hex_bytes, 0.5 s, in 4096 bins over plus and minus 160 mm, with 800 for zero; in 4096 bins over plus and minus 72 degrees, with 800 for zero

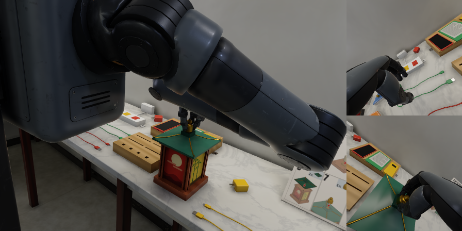R 82 314 727, -1 100 0, 67 1 75, 18, tips 16 29 123, 25 63 124, 6 63 124, -13 42 57. L -288 329 1065, 0 100 -1, -54 -1 -84, 42, tips 16 -17 124, 26 -76 124, 6 -76 124, -13 -40 67. Base. Camera 537, 4 36 93, 99 -10 0

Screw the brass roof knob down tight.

7F98028027F280186DF888008008008008008008008008008008008008008008008008008008F7800800800800800800800800800800800800800800800
